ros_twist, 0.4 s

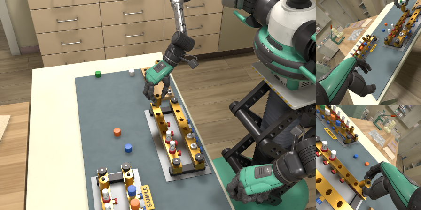R 484 -90 130, 1 -1 -100, 99 14 1, 21, tips 16 27 124, 24 62 125, 6 63 126, -10 43 56, -22 42 51. L 417 419 170, 0 -1 -100, -85 53 0, 42, tips 15 -18 124, 24 -75 126, 6 -75 125, -9 -40 66, -21 -39 60. Base. Camera 821 857 945, -26 -72 -65, -94 34 0

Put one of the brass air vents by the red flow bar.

right_twist: {linear: {x: 0.002, y: 0.017, z: -0.040}, angular: {x: 0.00, y: 0.00, z: 0.00}}
right_gripper: {position: 0.006}
right_thumb: {thumb_x: 0.000, thumb_y: 0.000, thumb_z: 0.000}
right_index: {index_x: 0.000, index_y: 0.000, index_z: 0.000}
right_middle: {middle_x: 0.000, middle_y: 0.000, middle_z: 0.000}
right_ring: {ring_x: 0.000, ring_y: 0.000, ring_z: 0.000}
right_little: {little_x: 0.000, little_y: 0.000, little_z: 0.000}
left_twist: {linear: {x: 0.000, y: 0.000, z: 0.000}, angular: {x: 0.00, y: 0.00, z: 0.00}}
left_gripper: {position: 0.041}
left_thumb: {thumb_x: 0.000, thumb_y: 0.000, thumb_z: 0.000}
left_index: {index_x: 0.000, index_y: 0.000, index_z: 0.000}
left_middle: {middle_x: 0.000, middle_y: 0.000, middle_z: 0.000}
left_ring: {ring_x: 0.000, ring_y: 0.000, ring_z: 0.000}
left_little: {little_x: 0.000, little_y: 0.000, little_z: 0.000}
cmd_vel: {linear: {x: 0.000, y: 0.000}, angular: {z: 0.000}}
